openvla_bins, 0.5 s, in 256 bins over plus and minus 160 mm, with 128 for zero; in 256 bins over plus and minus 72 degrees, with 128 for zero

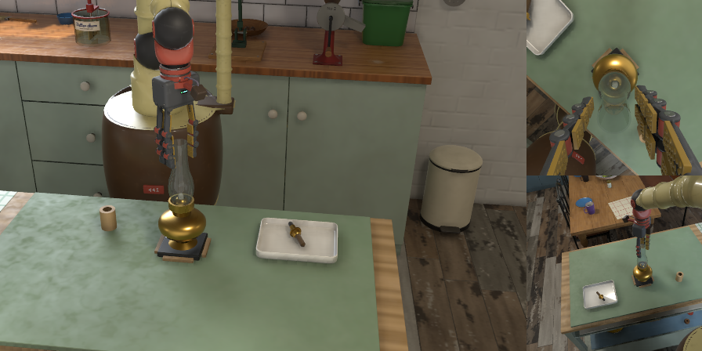R -184 -51 1444, -1 88 48, -72 32 -61, 55. Camera 914, 2 -88 -48

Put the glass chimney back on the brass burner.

128 122 124 128 128 128 186
